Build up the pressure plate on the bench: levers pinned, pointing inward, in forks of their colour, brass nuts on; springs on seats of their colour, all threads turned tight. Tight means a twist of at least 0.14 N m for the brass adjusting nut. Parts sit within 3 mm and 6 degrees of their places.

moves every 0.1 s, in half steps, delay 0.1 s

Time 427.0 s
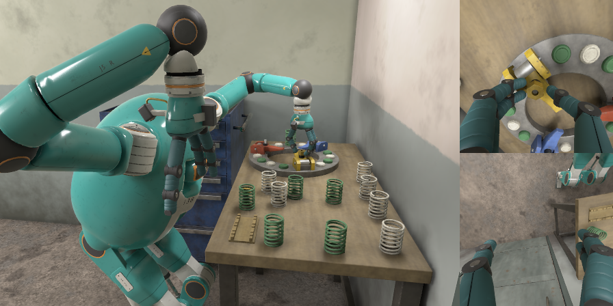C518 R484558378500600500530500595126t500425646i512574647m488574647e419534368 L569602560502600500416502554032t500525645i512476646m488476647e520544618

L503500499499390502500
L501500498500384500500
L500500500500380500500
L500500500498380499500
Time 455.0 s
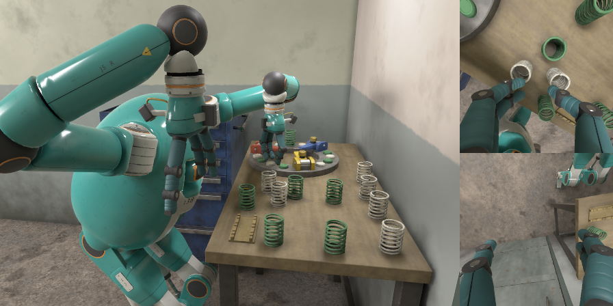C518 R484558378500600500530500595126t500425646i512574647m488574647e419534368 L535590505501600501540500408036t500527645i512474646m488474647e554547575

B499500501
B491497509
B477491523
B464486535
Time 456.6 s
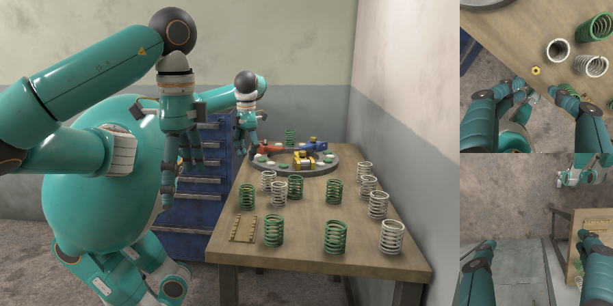C518 R480558384500600500517500599126t500425646i512574647m488574647e417534365 L514590516500600500551500414036t500527645i512474646m488474647e524547588

L500554500
L502570501
L502574501
L500566500498498499500
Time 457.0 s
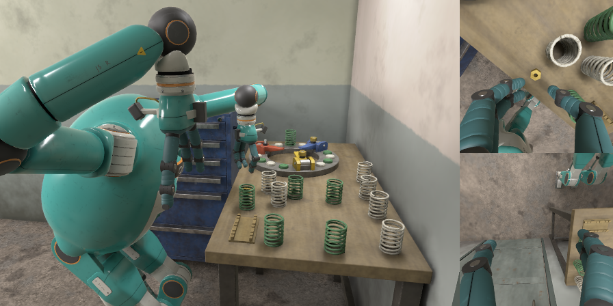C518 R480558384500600500517500599126t500425646i512574647m488574647e417534365 L514603516500600501551500414036t500527645i512474646m488474647e524553589

L498548499
L500532500
L500516500
hold
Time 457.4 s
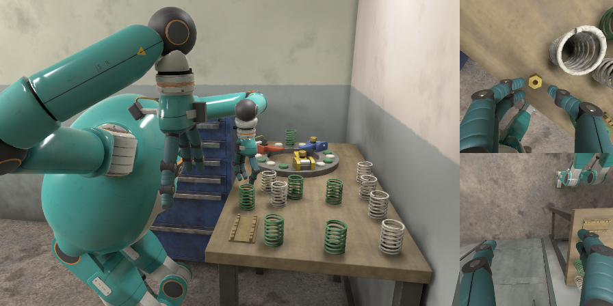C518 R480558384500600500517500599126t500425646i512574647m488574647e417534365 L514612516501600500552500415036t500527645i512474646m488474647e524560590

L500500500
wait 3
L499516502499506502500t500498500i500501500m500502500
L499534502501512503500t500490498i500507499m500508498
L499536502t500497499i500502499m500503499
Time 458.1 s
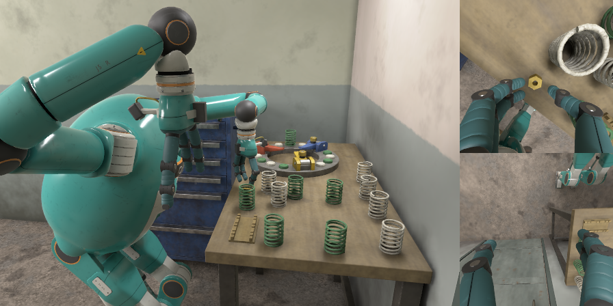C518 R480558384500600500517500599126t500425646i512574647m488574647e417534365 L514614516500600500551500414035t500527645i512474646m488474647e524561590

L500528500t500488497i500510498m500510498
L500516500t500504501i500498501m500497501
hold
Lt500507502m500494501
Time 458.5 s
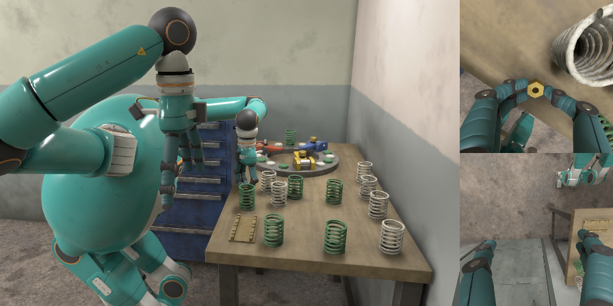C518 R480558384500600500517500599126t500425646i512574647m488574647e417534364 L514620516499600500548501412022t500519644i512480645m488481645e524565590

Lt500503501m500497500
Lt500497500i500504500m500504500
Lt500495500i500505500
Li500505500
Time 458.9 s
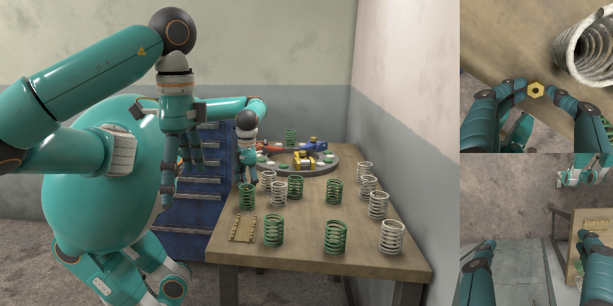C518 R480558384500600500517500599126t500425646i512574647m488574647e417534364 L514620516499600500548501412029t500524645i512478647m488477646e524565590

Lt500496500i500505500m500505500
Lt500494499i500505499m500504499
Lt500482492i500514494m500513495
L500496500t500471485i500523490m500521491
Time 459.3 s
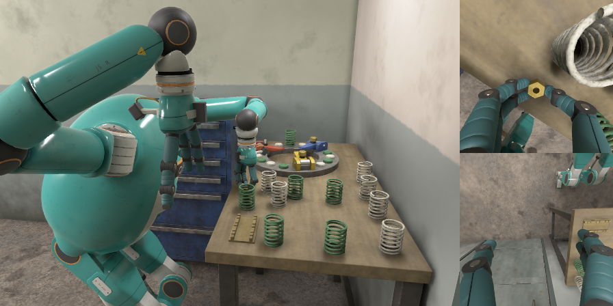C518 R480558384500600500517500599126t500425646i512574647m488574647e417534364 L514620516499600500548501412022t500520646i512481647m488482646e524565590

L500476500t500473486e500478500
L502452505500492500500t500477489i500522491m500516494
L510430531500466500500t500483493i500518493m500510497
L517422562500438500500
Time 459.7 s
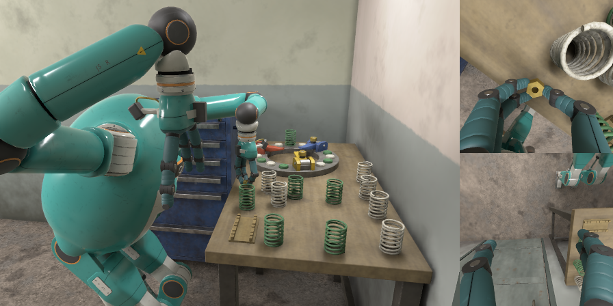C518 R480558384500600500517500599126t500425646i512574647m488574647e417534365 L514615516500600500550501413016t500517644i512481646m488486645e524561590

L525434593500420500500t500481491i500520492m500512495
L531456612499412502500t500478490i500521491m500514494
L534474620501406503500i500522491
L534482620501404503500m500513495
